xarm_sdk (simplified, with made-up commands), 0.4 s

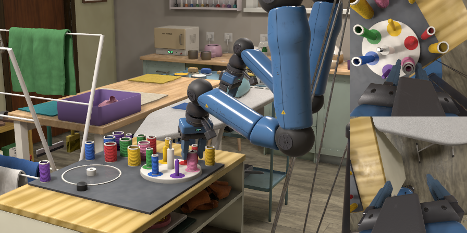R 474 -312 143, 35 -1 -94, -1 -100 0, 94. L 383 109 75, 25 -24 -94, -71 -71 -1, 40. Base. Camera -383 1543 604, 48 -84 -24, -87 -50 -1
right.set_servo_cartesian([474.0, -312.3, 143.1, 179.9, -20.2, -0.5])
right.set_gripper_position(850)
left.set_servo_cartesian([383.5, 109.1, 75.2, -179.6, -20.1, -45.1])
left.set_gripper_position(364)
base.move(0.0, 0.0, 0.0)

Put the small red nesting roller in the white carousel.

left.set_servo_cartesian([385.8, 103.6, 104.2, -179.6, -20.1, -46.6])
base.move(-0.1, -0.1, 0.0)
